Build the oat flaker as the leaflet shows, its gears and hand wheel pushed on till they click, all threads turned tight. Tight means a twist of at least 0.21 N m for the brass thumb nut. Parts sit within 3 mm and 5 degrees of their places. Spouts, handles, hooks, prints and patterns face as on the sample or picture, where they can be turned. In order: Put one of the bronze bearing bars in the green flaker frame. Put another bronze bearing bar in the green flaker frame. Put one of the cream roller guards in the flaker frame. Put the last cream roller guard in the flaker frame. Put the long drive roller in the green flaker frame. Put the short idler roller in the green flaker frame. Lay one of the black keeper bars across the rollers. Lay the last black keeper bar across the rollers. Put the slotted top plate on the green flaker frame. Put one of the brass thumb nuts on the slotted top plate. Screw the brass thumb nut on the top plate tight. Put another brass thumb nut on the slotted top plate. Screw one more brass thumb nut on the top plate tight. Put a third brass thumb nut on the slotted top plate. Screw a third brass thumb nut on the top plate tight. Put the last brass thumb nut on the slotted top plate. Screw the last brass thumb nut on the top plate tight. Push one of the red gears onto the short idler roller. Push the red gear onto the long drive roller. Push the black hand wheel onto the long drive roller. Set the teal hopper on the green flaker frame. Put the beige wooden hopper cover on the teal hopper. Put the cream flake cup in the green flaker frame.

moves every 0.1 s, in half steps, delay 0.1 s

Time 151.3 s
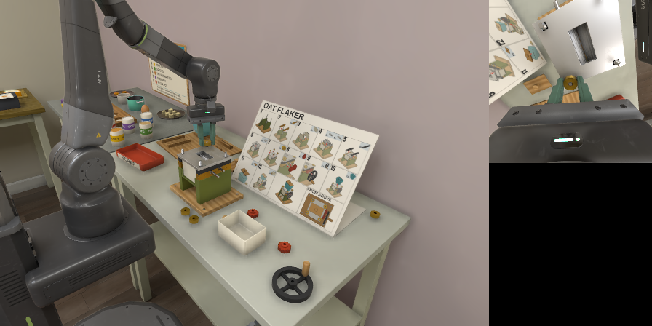C528 R472603481500600500401500485026e415485439

R500498496500600500510
R500498496500518500508
R500498496500430500500
R500498498500390500500
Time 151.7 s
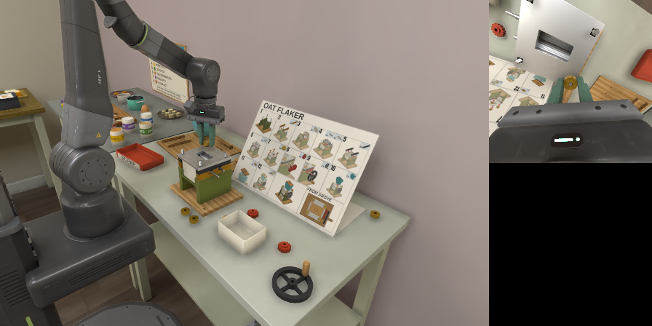C528 R472603481500600500402500522036e415485439

R498500500500382500500
R498500500500382500500
R500500500500382500500
R500500500500382500500
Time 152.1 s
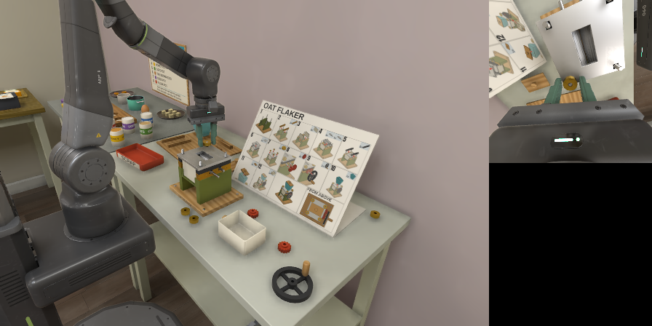C528 R472603481500600500422500438034e415485439

R498500498500384500500
R498498498500384500500
R500498500500382500500
R500500500500382500500
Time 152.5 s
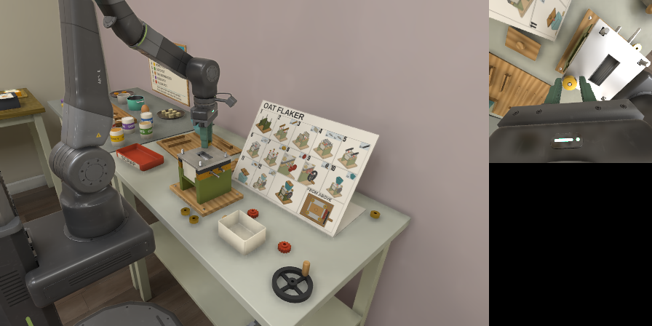C528 R472602481500600500500500400034e415484439

R500500498500384500500
R498500498500384500500
R498498500500382500500
R500498500500382500500
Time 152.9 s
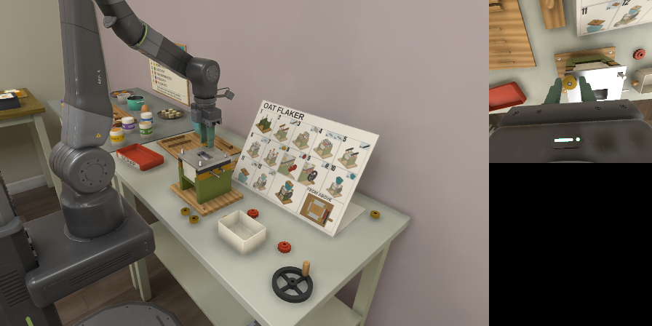C528 R472603481500600500578500437034e415484439

R500500500500382500500
R500500500500384500500
R498500500500384500500
R498500498500382498500
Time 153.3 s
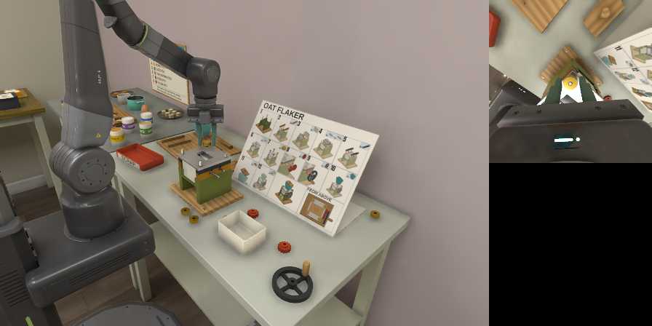C528 R473603481500600500598500522034e415485439

R498498498500382498500
R500498498500384500500
R500500500500384500500
R500500500500382500500
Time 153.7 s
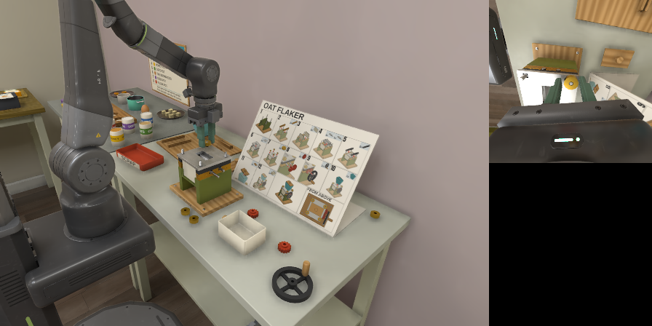C528 R472603481500600500544500590034e415485439

R498498500500382500500
R498498498500384500500
R500500498500392500500
R500500498500432500500
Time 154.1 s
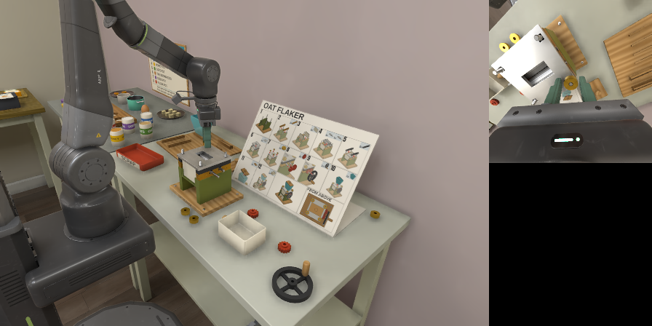C528 R472602481500600500458500591034e415485439

R500500500500476500500
hold
hold
R498498500500550500487
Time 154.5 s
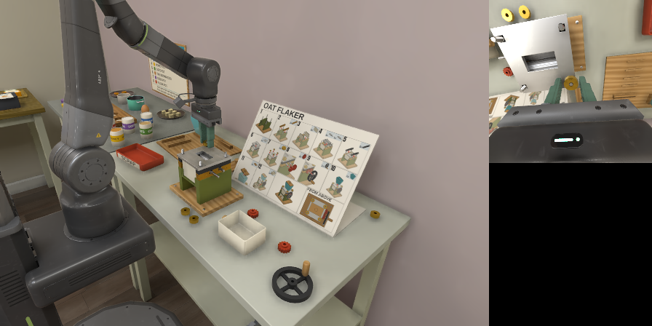C528 R472603481500600500440500580034e415485439

R498498500500600500500
R500500498500616500500
R500500498500618500500
R500500498500618500500
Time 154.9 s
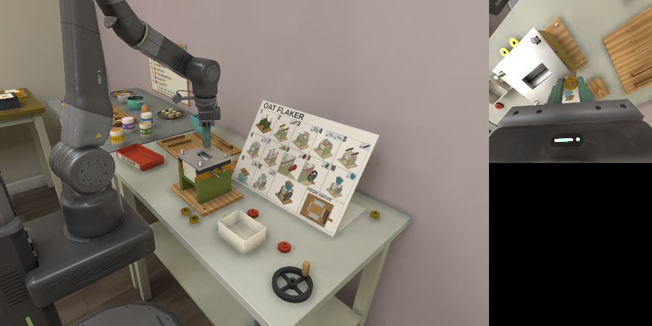C528 R472602481499600500507500600027e415485439

R500500496500616500500
R500500496500616500490
R500500496500618500500
R500500496498618500500
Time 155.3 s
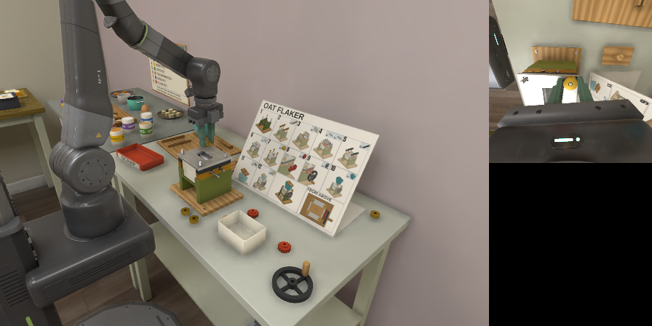C528 R472603481500600501582500557026e415484439

R500500496498618500500
R500500496500618500500
R500500496500616500500
R500500496500616500500
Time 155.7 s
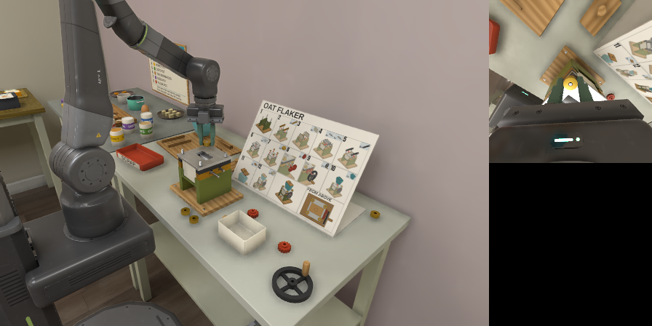C528 R472603481500600501596500471026e415485439

R498500496500618500500
R498500496500618500500
R498500496500618500500
R498500496500618502500
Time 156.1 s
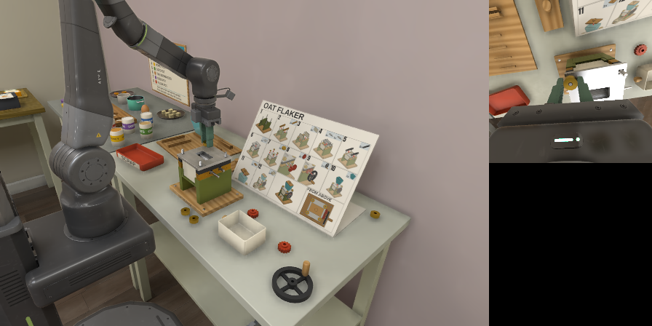C528 R473603481501600500537500407026e415485439

R498500496500616502500
R498500496500616500500
R498500496500618500500
R498500498500618500500
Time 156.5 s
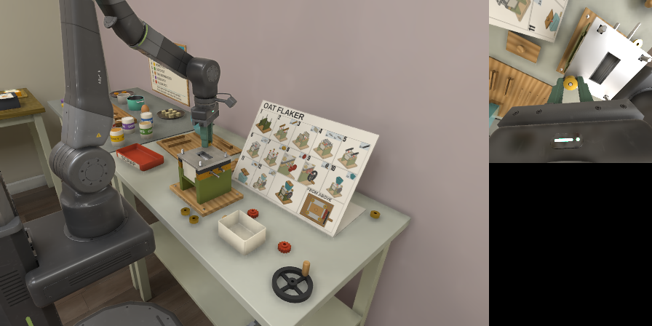C528 R473603481500600500451500413026e415485439

R498500498500618500500
R498500498500618500500
R498500498500616500500
R498500498500616500500
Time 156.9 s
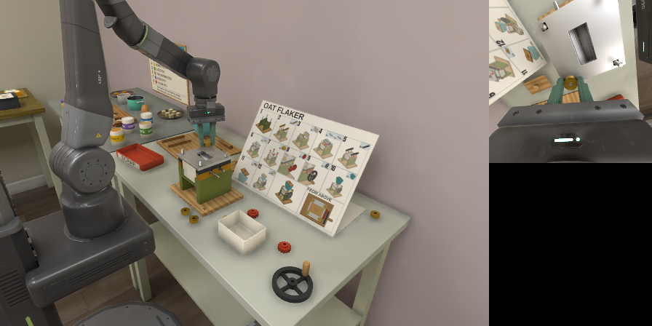C528 R472603481500600500401500485026e415485439

R500500498500602500510
R500500498500518500507
R500500498500430500500
R500500498500390500500
